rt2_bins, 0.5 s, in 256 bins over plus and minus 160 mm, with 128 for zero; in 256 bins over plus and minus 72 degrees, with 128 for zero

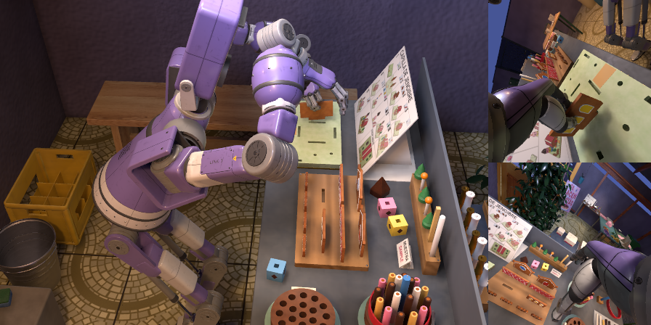R 417 -50 1284, 0 0 -100, 100 0 0, 96, tips 15 -12 123, 21 106 124, 4 106 125, -13 107 122. L 424 477 894, 42 0 -91, 0 100 0, 3, tips 15 -36 124, 23 -55 126, 6 -54 126, -11 -44 55. Base. Camera 385 -1267 2171, -10 74 -66, 99 10 -3

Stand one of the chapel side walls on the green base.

0 128 128 128 128 128 128 0 128 128 128 128 128 128 128 128 128 128 128 128 128 125 126 127 127 124 255 128 128 128 128 128 128 128 128 128 128 128 128 128 128 128
